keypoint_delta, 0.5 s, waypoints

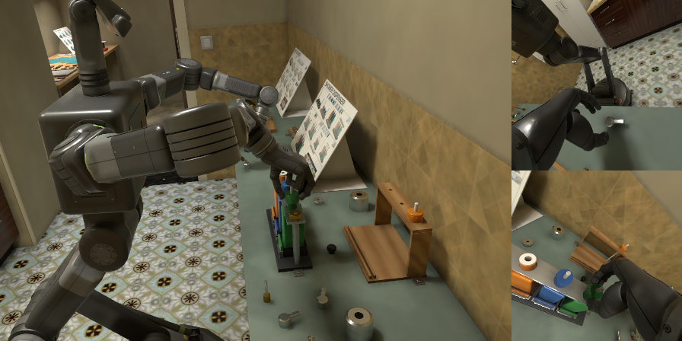R 54 476 853, 1 100 1, 100 -1 1, 29, tips 15 25 124, 24 68 126, 6 69 126, -10 43 56, -22 42 51. L -68 592 1373, 0 100 0, 77 0 64, 46, tips 15 -17 124, 24 -77 126, 6 -77 125, -10 -40 66, -21 -39 60. Base. Camera 1470, -3 43 90, 100 7 0

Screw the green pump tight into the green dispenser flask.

R541502503436483498471509497t500489500i500509500m500508500r500498505l500499504 L500500500503500503496500497t500501500m500500500r500500500l500500499 B500500500
